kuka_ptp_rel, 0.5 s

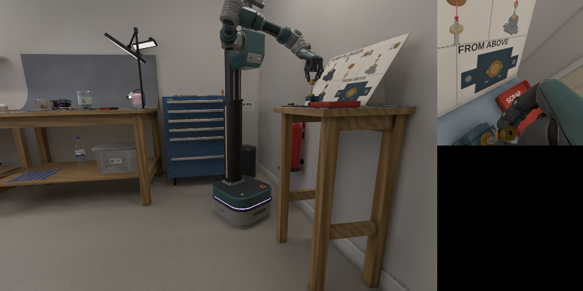R joints 96 40 -114 104 -130 58 -97, 591 -96 992, 0 1 -100, 100 -2 0, 15, tips 15 29 124, 24 54 126, 6 64 126, -10 40 66, -21 39 59. Torso joints 779. Base. Camera 1119 -1040 884, -79 58 -20, 59 80 -2

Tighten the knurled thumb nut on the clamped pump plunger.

PTP_REL {A1 -3.68, A2 -15.33, A3 5.71, A4 -15.61, A5 14.41, A6 34.13, A7 42.88}
GRIP(0.0)
SET_thumb({thumb_x 2.0, thumb_y 18.9, thumb_z -5.1})
SET_index({index_x -1.9, index_y -4.3, index_z -2.9})
SET_middle({middle_x -1.3, middle_y -8.6, middle_z -3.1})
SET_ring({ring_x 0.0, ring_y 0.2, ring_z -4.0})
SET_little({little_x 0.5, little_y 0.4, little_z -2.9})
SET_torso({t1 -4.1})
